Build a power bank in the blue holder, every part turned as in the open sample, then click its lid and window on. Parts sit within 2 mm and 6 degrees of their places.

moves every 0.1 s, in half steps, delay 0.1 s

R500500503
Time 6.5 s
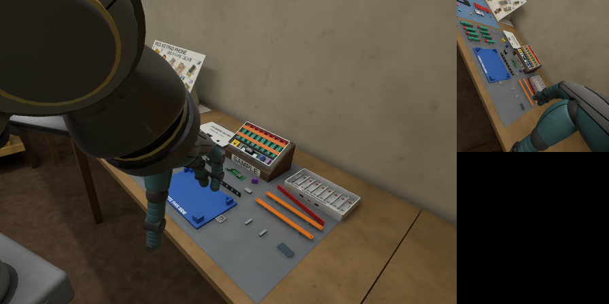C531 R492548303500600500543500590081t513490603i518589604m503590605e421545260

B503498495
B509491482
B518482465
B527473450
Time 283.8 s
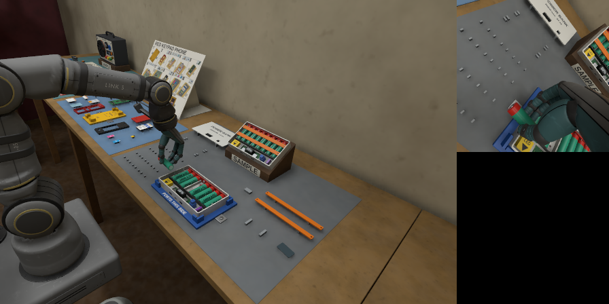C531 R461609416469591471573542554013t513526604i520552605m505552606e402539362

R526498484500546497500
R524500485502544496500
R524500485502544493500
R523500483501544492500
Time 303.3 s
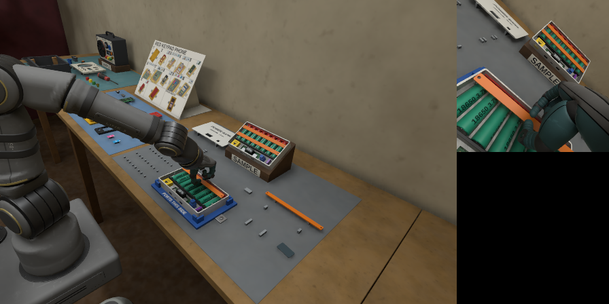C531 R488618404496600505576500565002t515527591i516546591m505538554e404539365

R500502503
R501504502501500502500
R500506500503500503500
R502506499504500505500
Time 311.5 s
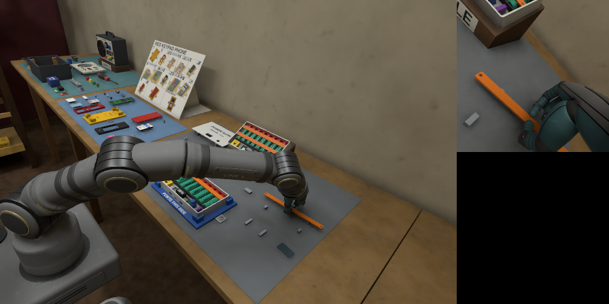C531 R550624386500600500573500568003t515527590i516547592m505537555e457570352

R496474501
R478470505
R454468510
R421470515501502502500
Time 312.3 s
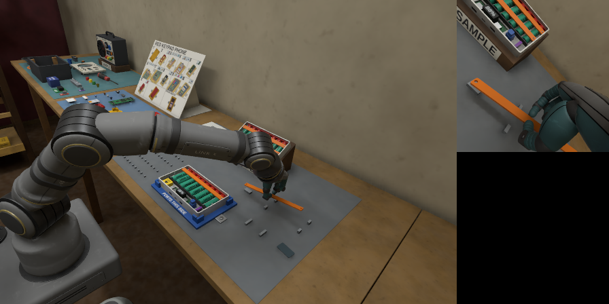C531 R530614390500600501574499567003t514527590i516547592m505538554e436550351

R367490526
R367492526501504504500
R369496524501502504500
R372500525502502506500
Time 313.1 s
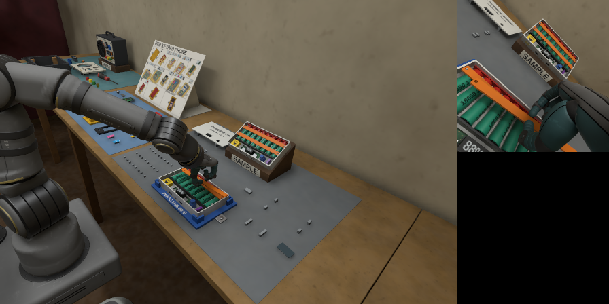C531 R488613398498600503577500564003t514527590i516547592m505538554e398540369

R480506504501500502500
hold
hold
R503500500
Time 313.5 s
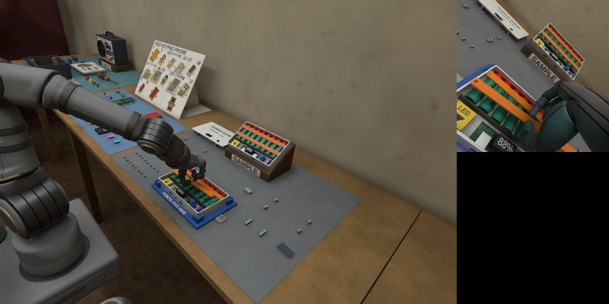C531 R482615399497600504577500564003t514527590i516547592m505538554e392541372

R503500500501500502500
R503502500505502506500
R504504499508502509500
R504510499506502508500
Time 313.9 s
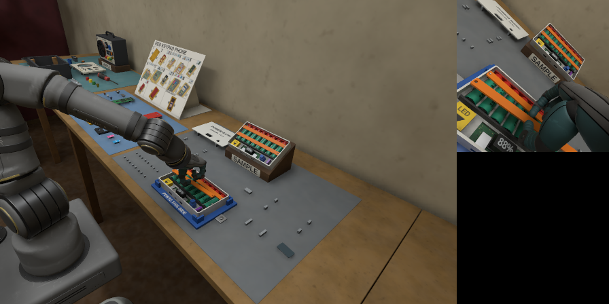C531 R482615399495600506577500564003t514527590i516547592m505538554e394541371

R503516500
R500516500
R500512500
R500506500
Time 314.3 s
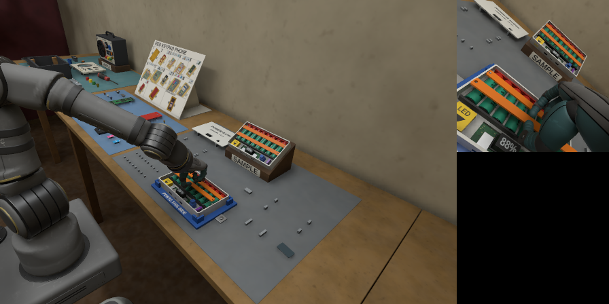C531 R482617399493599508577501563003t514527590i516547592m505538554e395540370

R500504503
hold
R500504503
R500504500503500500500
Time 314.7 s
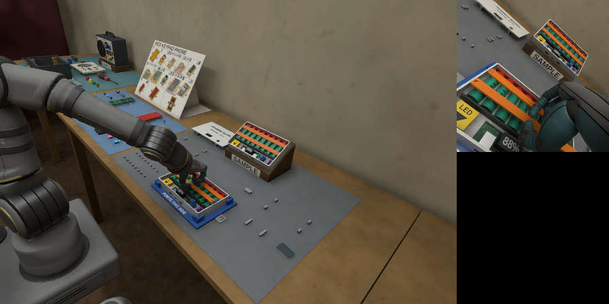C531 R482618399493599508577501563003t514527590i516547592m505538554e396540370

R500504500504500502500
R502504499504500505500
R503506500504500505500
hold
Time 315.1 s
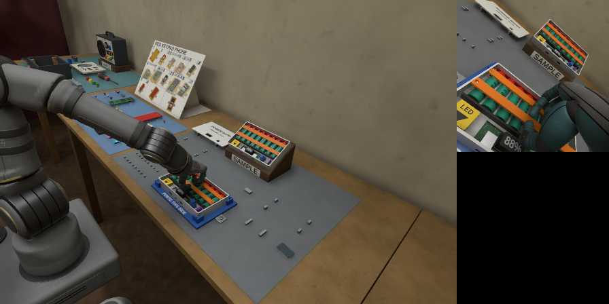C531 R482619399492599509577500563003t514527590i516547592m505538554e396540369

hold
Rt502504499
hold
hold
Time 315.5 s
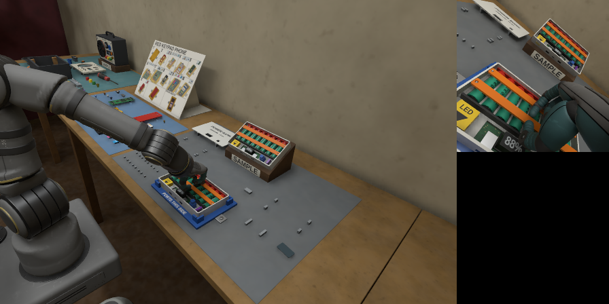C531 R482619399491599511577501563003t514527591i516547592m505538554e398540369

Rt500502499i500498499
Rt499500500i500499500
Rt499499500i500501500
Rt499498500i500502500
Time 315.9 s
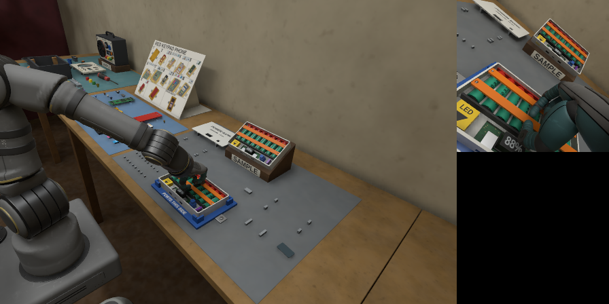C531 R482619399491599511577501563003t515527591i516547592m505538554e398540369

Rt500497500i500503500
Rt500497500i499507500m500499504
Rt500499500m500499506
Ri499504500m500499506
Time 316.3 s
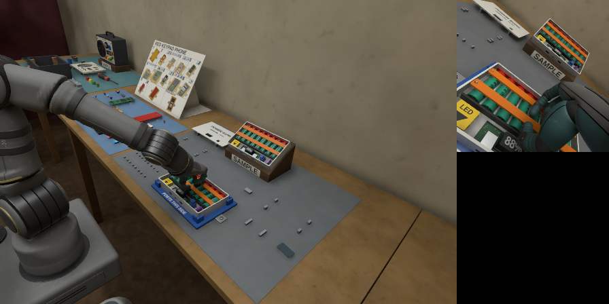C531 R482619399491599511577501563008t514524591i515552592m505537556e398540369

R500498500m500500505
R500494500
R500488500
R503482500
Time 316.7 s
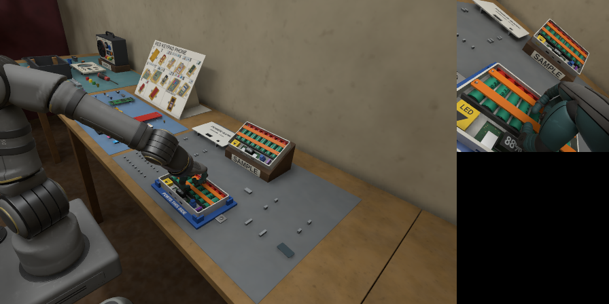C531 R482619399491599511577501563009t514524591i515554592m505536561e397540369

R503474500
R503468500
R500470500
R500482500
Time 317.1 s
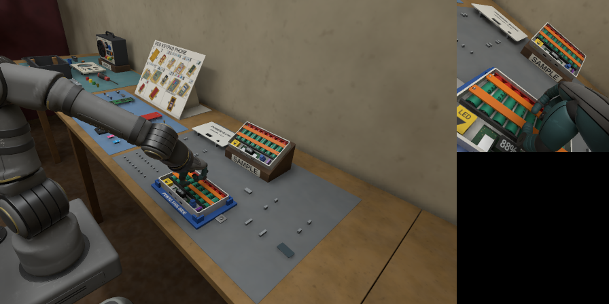C531 R482614399491599511577501563009t514524591i515554592m505537562e395541370

hold
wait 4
R503500500
hold
hold
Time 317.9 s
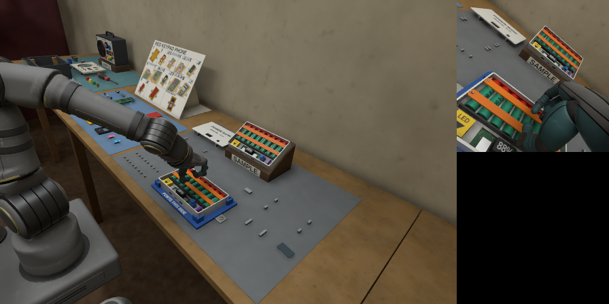C531 R482613399491599511577501563009t514524591i515554592m505537562e394541370

hold
Rt500499501i500502501m500500501
Rt500490508i499514505m499504511
Rt500470512i500535506m498521529
Rt499452501i503548498m498555532
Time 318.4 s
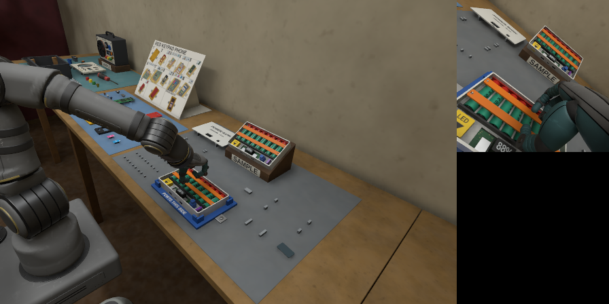C531 R482613399491599511577501563019t514519596i514562596m505538568e394541370

Rt498457492i504538493m499567518
Rt498472486i504523491m500551502
Rt499488490m500528493
Rm500511495
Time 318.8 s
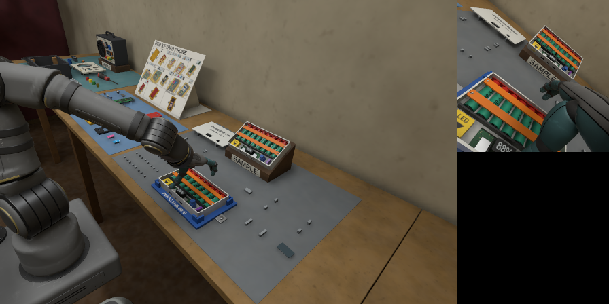C531 R482613399491599511577501563081t512471591i518609591m503606594e394541370

hold
R503496510t500504504i500495504m500496503
R506490526i500495504
R510484555499498498500
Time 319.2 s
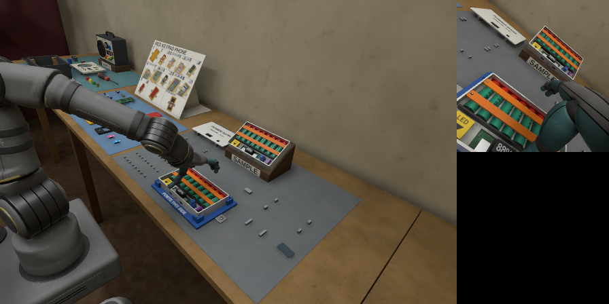C531 R482612400491599511577501563081t512471591i518607592m503608593e395541370

R513484583497498497500t500507504i500496502m500498501
R516488606496498495500t500499500i500499501e534496497
R518494621496498495500t500502501i500498502m500498501e555496488
R518496621496498495500t501511506i500490505m500494503
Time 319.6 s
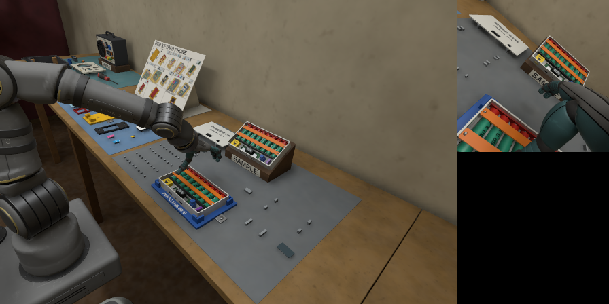C531 R485610417492599508577501564081t512474594i518604595m503605595e400540369

R516494612499496496500t501500500i500499501m500500501
R515490602500496494500t500497498i500503498m500502499
R518492605
R518500618498498494500m500502499
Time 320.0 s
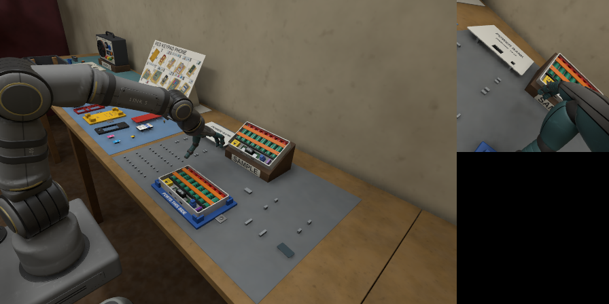C531 R487609434494600507575500566081t513476595i518602596m503604596e414540361

R519506628
R520508632495498494500
R520508632496498493500
R520508632496498493500
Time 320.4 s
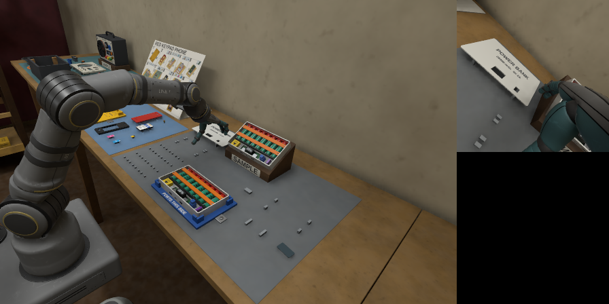C531 R490610459497600504574500567081t513474594i518604594m503605595e435549372

R519510628496498493500
R519512625496498493500
R516516609498498494500
R514518588499498496500
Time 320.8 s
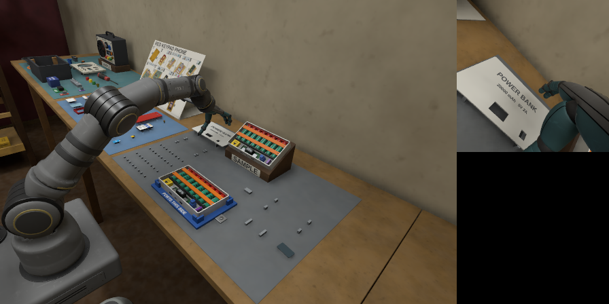C531 R493611479500600502573499568081t513474594i518604594m503605595e441559386

R510516555
R506508526
R504502507
hold
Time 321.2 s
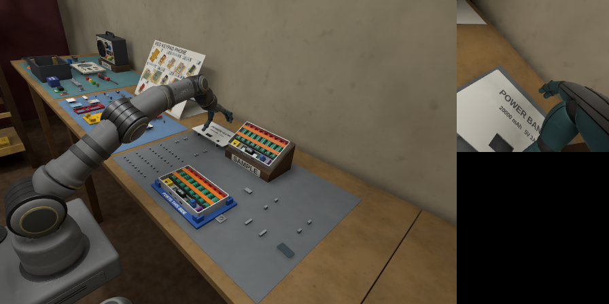C531 R494614489501600501573498568081t513474594i518604594m503605595e442570398

hold
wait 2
R500496497
hold
hold
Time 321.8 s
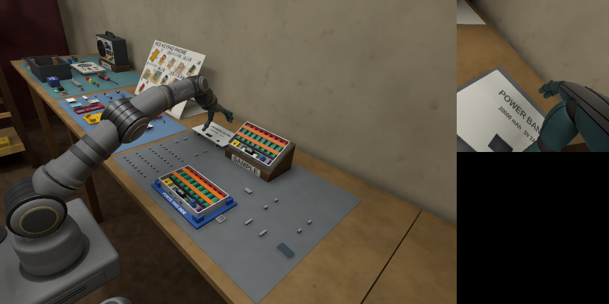C531 R495614489501600502573498568081t513474594i518604594m503605595e442570398

hold
R502502499
R502510499
R500522497
R499530498
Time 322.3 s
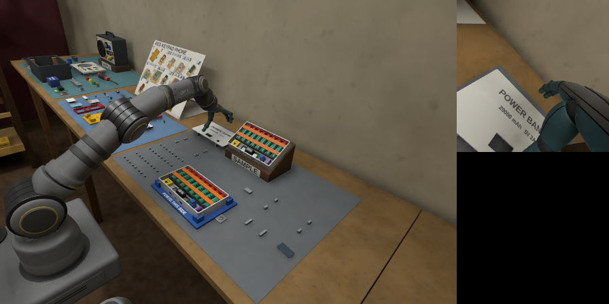C531 R495616489501600502573498568081t513474594i518604594m503605595e442570398

R500532500
R502530499499500498500
R502526499
R502518499
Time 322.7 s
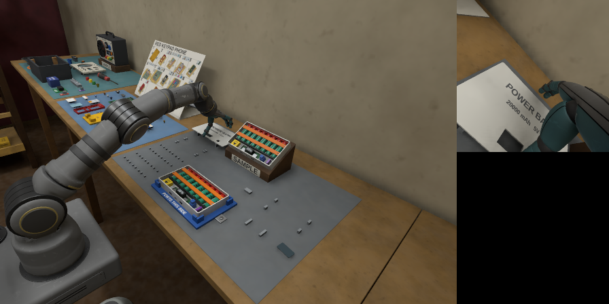C531 R495621489501600501573498568081t513474594i518604594m503605595e443570397

R500512500
hold
hold
hold
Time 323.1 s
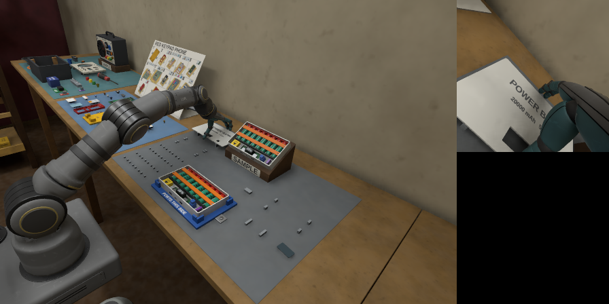C531 R495623489502600501573498568081t513474594i518604594m503605595e443570398

Rt500501501i500498502m500497502
Rt500506505i500492506m500492506
Rt500511507i500488508m500488508
Rt500510506m500489507
Rt500502501i500499500m500497502
Rt500500499i500494502m500499499
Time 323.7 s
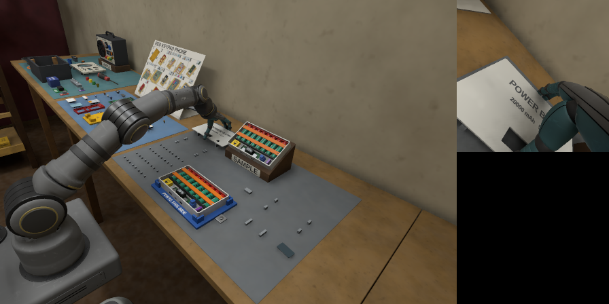C531 R495622489502600501573498568081t513479598i518599600m503597602e443570398

Rt500505501i500491503m500498499
Rt500510504i499489504m500496500
hold
Rt500510504i499488505m500494502
Ri500488505
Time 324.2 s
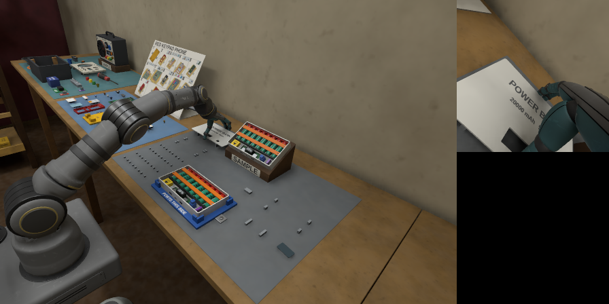C531 R495623489502600501573498568081t513480598i518597600m503597601e443570398

R500496500
R500490500
R500482500
R502474499
R502480499
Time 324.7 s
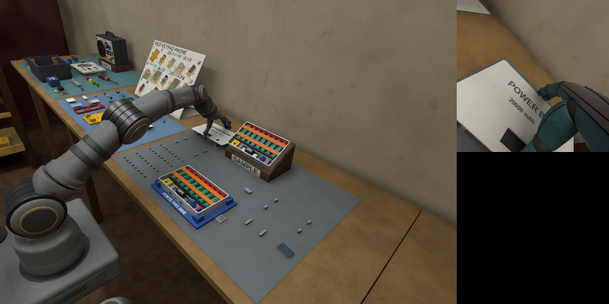C531 R495621489502600501573498568081t514480598i518597600m503596602e443570398

R502488499
Rt498509503
hold
hold
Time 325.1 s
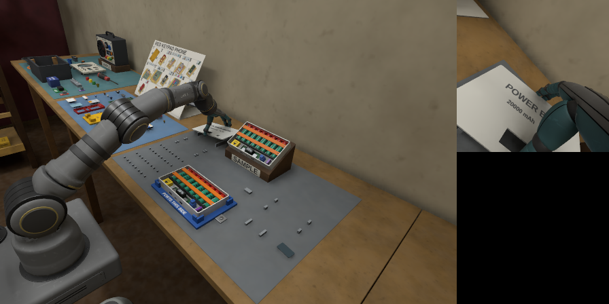C531 R495619489502600501573498568081t513481598i518597600m503596602e442570398

R483486480
R465474459
R445462429501500502500
R438458408503500503500
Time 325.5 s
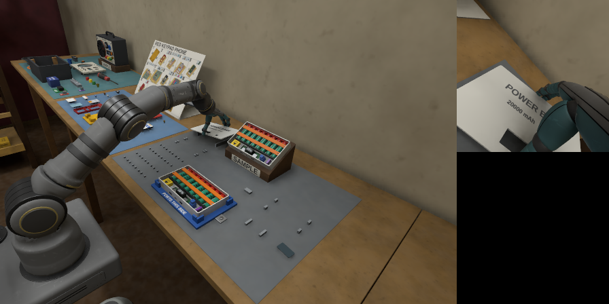C531 R492617486502600501573498569081t513481598i518597600m503596602e441565394

R438460390503500503500e444408396
R445464379503500503500
R456472370502500506500
R464476368502500506500
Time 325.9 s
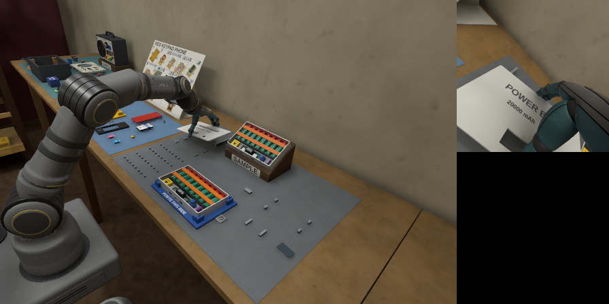C531 R481610466501600504573497569081t513481598i518597600m503596602e428546373

R474484367502500506500
R484492369502500506500
R496498368504500507500
R503500367505500506500e392496502
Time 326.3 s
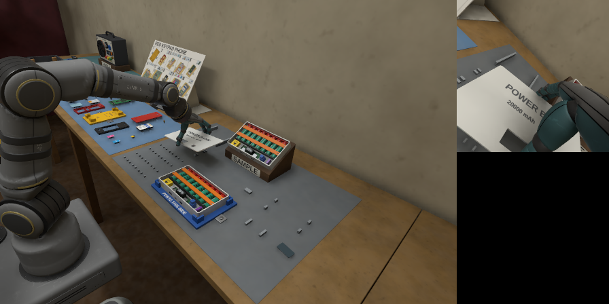C531 R476607445498600505573498569081t513481598i518597600m503596602e411540366

R510500366508500506500e424502494
R514504365510500505500e452502486
R521512367508500506500e477502488
R525520372508498506500
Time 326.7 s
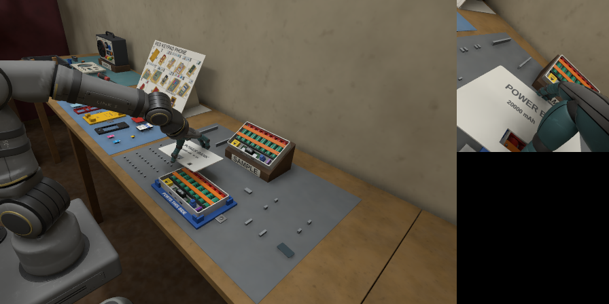C531 R477608419494599510573497568081t513481598i518597600m503596602e394540365

R526526392505498506500
R523530415504500505500
R516524450
hold
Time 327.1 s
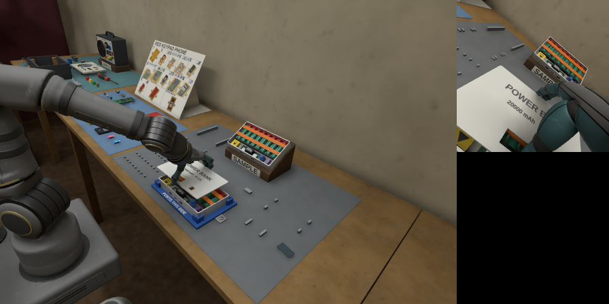C531 R481613401491599514573497568081t513481598i518597600m503596602e397539363

R503504495500500500500
hold
hold
R501506502
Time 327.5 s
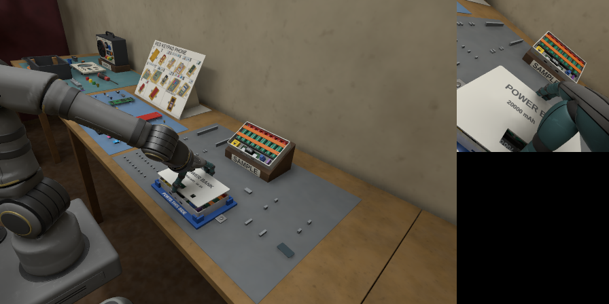C531 R482614399491599514573497568081t513481598i518597600m503596602e397539363

R501512502501502502500
R500514500t500510503i499488504m501495501
R502512499
R502510499
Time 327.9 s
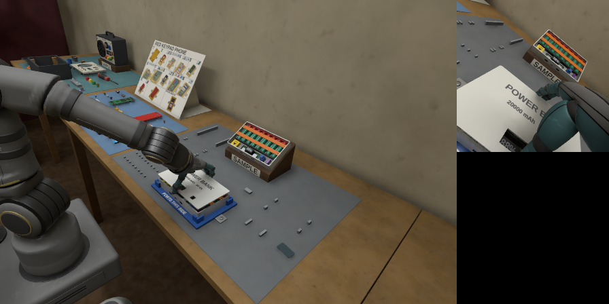C531 R482616399490598515574497568081t513481598i518597600m503596602e398539363

R503510500
R501508502
R501506502
R500504500
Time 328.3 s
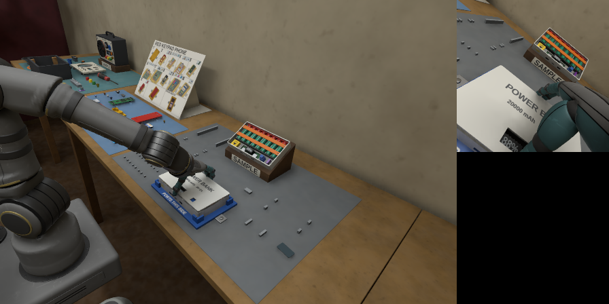C531 R482617399491598515574497568081t513482598i518598600m504597601e399539362

hold
hold
R500494500
R500488500
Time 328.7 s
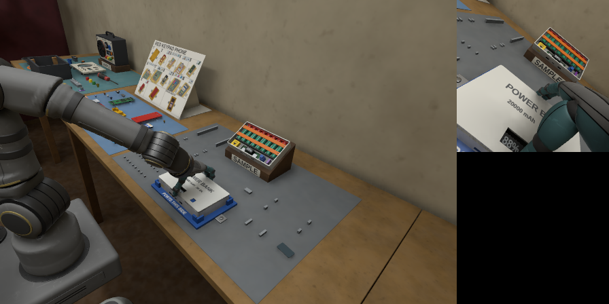C531 R482618399491598515574497568081t513482598i518598600m504597601e399539362

R500480500
R502478499
R503484500
hold
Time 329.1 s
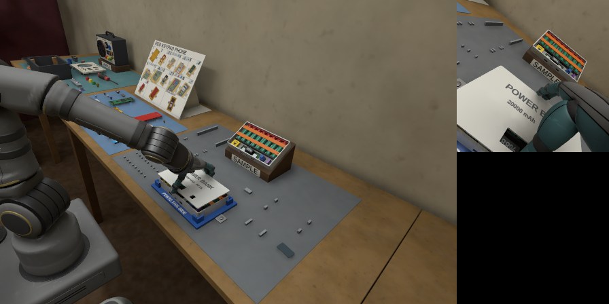C531 R481615399491598515574497568081t513482598i518598600m504597602e398539363

R501498502t498508503m500493501
hold
hold
hold
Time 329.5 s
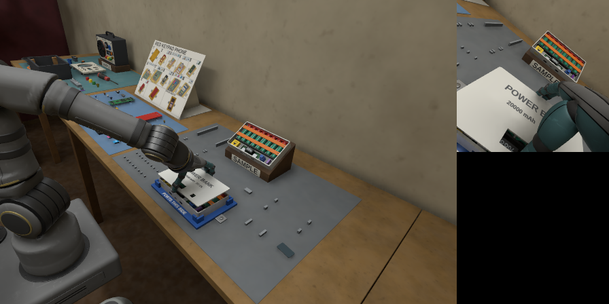C531 R481614399490598515574497568081t512481598i518597600m504596601e397539363

hold
R501502502
Rt500509503m500495501
hold
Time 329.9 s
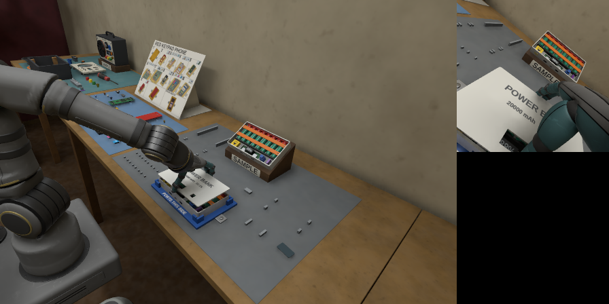C531 R482614399490598515574497568081t512481598i518597600m504596601e397539363

hold
R501504502
R501510502498500501500
R501514502
R500514500
